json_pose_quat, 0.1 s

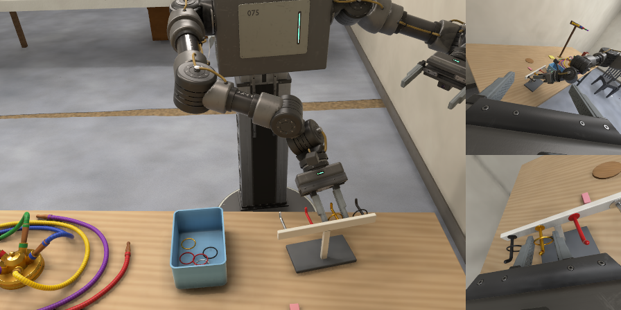R 695 47 106, 79 18 -58, 10 -98 -17, 37. L 534 298 327, 54 -80 -24, -80 -58 12, 110. Camera 1360 -221 786, -81 5 -58, 9 99 -5
{"right": {"position": [0.695, 0.047, 0.106], "rotation": [0.100, -0.890, -0.007, -0.445], "gripper": 0.037}, "left": {"position": [0.534, 0.298, 0.327], "rotation": [0.320, 0.718, -0.326, 0.525], "gripper": 0.110}}

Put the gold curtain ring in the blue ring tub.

{"right": {"position": [0.673, 0.045, 0.123], "rotation": [0.101, -0.890, -0.007, -0.445], "gripper": 0.027}, "left": {"position": [0.533, 0.298, 0.327]}}
